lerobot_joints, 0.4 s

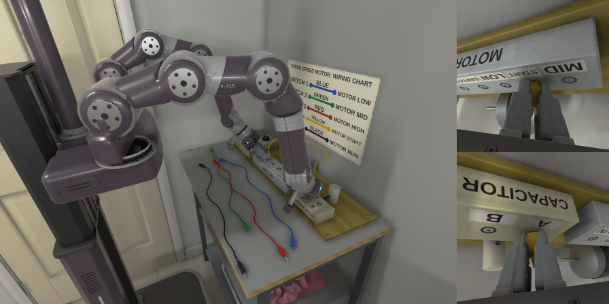R joints 16 73 8 86 -63 -35 17, 574 -217 73, 55 37 -75, -56 83 0, 11. L joints -5 60 36 69 -43 -30 16, 575 69 71, 55 -39 -74, 58 82 0, 11. Torso joints 877. Base. Camera 97 -730 610, 31 82 -49, 92 -39 -6
{"right_j1.pos": 15.8, "right_j2.pos": 73.1, "right_j3.pos": 8.1, "right_j4.pos": 86.1, "right_j5.pos": -63.2, "right_j6.pos": -34.6, "right_j7.pos": 16.8, "right_grip.pos": 12, "left_j1.pos": -4.9, "left_j2.pos": 59.6, "left_j3.pos": 36.4, "left_j4.pos": 68.7, "left_j5.pos": -43.3, "left_j6.pos": -29.5, "left_j7.pos": 15.6, "left_grip.pos": 12, "t1.pos": 876.6, "forward.pos": 0.0, "left.pos": 0.0, "turn_left.pos": 0.0}

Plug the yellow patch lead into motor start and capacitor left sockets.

{"right_j1.pos": 15.2, "right_j2.pos": 75.1, "right_j3.pos": 7.4, "right_j4.pos": 84.3, "right_j5.pos": -64.6, "right_j6.pos": -32.5, "right_j7.pos": 18.8, "right_grip.pos": 0, "left_j1.pos": -5.1, "left_j2.pos": 62.0, "left_j3.pos": 35.0, "left_j4.pos": 67.5, "left_j5.pos": -44.8, "left_j6.pos": -27.8, "left_j7.pos": 17.5, "left_grip.pos": 0, "t1.pos": 875.0, "forward.pos": 0.0, "left.pos": -0.1, "turn_left.pos": 0.0}
